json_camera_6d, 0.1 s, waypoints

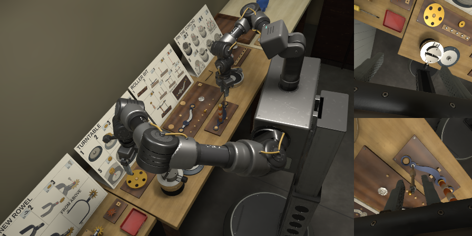R 263 -143 1774, 11 65 75, 45 64 -62, 34. L -160 164 1256, 12 65 75, 36 -73 58, 110. Base. Camera 2261, -12 -65 -75
{"right": {"position": [0.263, -0.143, 1.774], "rotation": [0.884, -0.409, 0.225, 0.453, 0.636, -0.624], "gripper": 0.034}, "left": {"position": [-0.160, 0.164, 1.256], "rotation": [-0.927, -0.198, 0.318, 0.356, -0.732, 0.581], "gripper": 0.110}, "base": [0.000, 0.000, 0.000]}

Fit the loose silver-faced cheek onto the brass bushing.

{"right": {"position": [0.260, -0.163, 1.751], "rotation": [0.571, -0.661, 0.487, 0.813, 0.370, -0.450], "gripper": 0.040}, "left": {"position": [-0.160, 0.164, 1.256], "rotation": [-0.927, -0.198, 0.317, 0.356, -0.732, 0.581], "gripper": 0.110}, "base": [0.000, 0.000, 0.000]}
